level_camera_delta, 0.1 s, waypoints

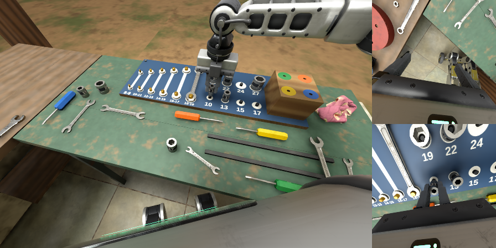R 91 329 382, 0 100 0, 97 0 -23, 19. L -457 173 125, 0 100 0, 98 0 21, 110. Base. Head -12 55. Camera 389, 0 82 57, 100 0 0

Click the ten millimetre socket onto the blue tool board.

R500500500500501500481 L500500499 B500500500 E500499
